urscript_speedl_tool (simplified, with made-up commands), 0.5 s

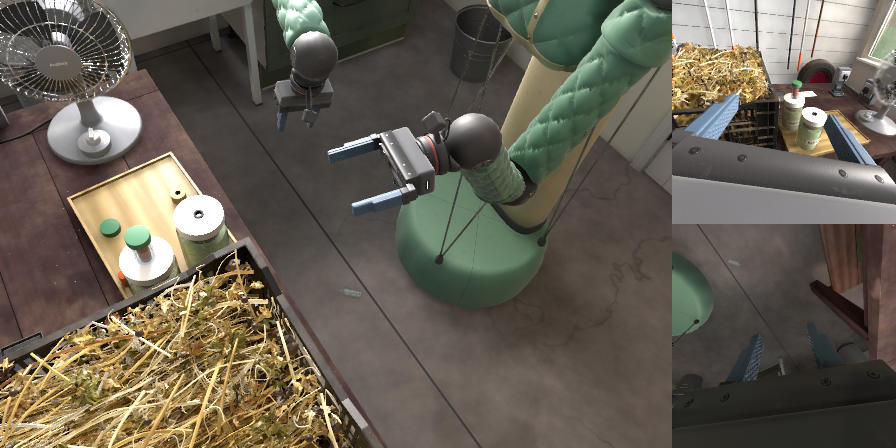R -32 888 876, -17 98 12, -93 -12 -34, 56. L 60 661 536, -94 14 -31, -29 14 95, 110. Base. Camera 1771, 5 82 57, 100 -6 0

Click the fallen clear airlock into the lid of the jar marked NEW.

right: speedl(in_tool([0.030, -0.134, 0.184, -0.09, -0.09, -0.40]), a=5)
right: rq_move(127)
left: speedl(in_tool([0.009, -0.006, -0.003, 0.00, 0.00, 0.00]), a=5)
left: rq_move(0)
set_base([0.000, 0.000, 0.000])
